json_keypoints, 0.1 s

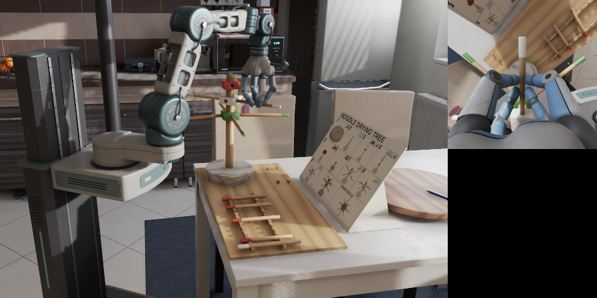R 378 371 1068, 0 0 -100, -84 -55 -1, 18, tips 0 -18 157, 18 0 157, 0 18 157, -18 0 157. Base. Camera 816 -1087 1439, -34 88 -34, 93 36 1
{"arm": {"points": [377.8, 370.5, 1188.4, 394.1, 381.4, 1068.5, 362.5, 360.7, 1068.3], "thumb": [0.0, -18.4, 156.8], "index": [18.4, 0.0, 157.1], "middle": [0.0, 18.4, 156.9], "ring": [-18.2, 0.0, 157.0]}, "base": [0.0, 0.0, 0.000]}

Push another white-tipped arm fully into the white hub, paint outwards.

{"arm": {"points": [371.8, 372.0, 1188.3, 381.6, 378.3, 1068.3, 362.7, 365.8, 1068.2], "thumb": [0.0, -13.0, 154.5], "index": [8.3, 0.0, 152.1], "middle": [0.0, 8.2, 151.8], "ring": [-7.9, 0.0, 151.9]}, "base": [0.0, 0.3, 0.000]}
